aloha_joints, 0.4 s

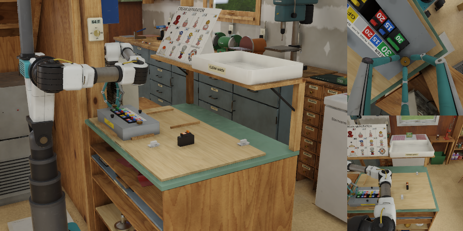R joints 86 -4 -79 78 -98 99 151, 439 211 961, 0 0 -100, -34 94 0, 34, tips 0 -23 200, 20 12 199, -21 11 199. Torso joints 345. Base. Camera -300 -1802 1558, 46 84 -30, 88 -48 -1
[1.509, -0.077, -1.386, 1.354, -1.718, 1.735, 2.631, 0.19, 0.000, -0.023, 0.200, 0.020, 0.012, 0.199, -0.021, 0.011, 0.199, 0.345, 0.000, 0.000, 0.000]

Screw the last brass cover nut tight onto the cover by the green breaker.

[1.547, -0.072, -1.422, 1.353, -1.671, 1.706, 1.474, 0.20, 0.000, -0.024, 0.200, 0.020, 0.012, 0.199, -0.020, 0.011, 0.199, 0.345, 0.000, 0.000, 0.000]
